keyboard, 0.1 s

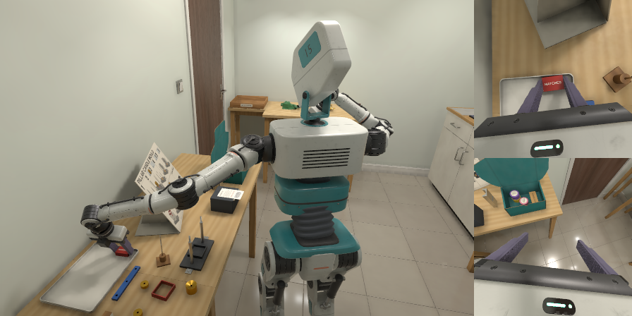R 343 517 1493, -45 82 35, 62 0 79, 128. L -451 787 862, 7 91 40, 98 0 -17, 52. Base. Camera 810, 0 42 91, 100 1 0

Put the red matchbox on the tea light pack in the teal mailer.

L> r13 x5
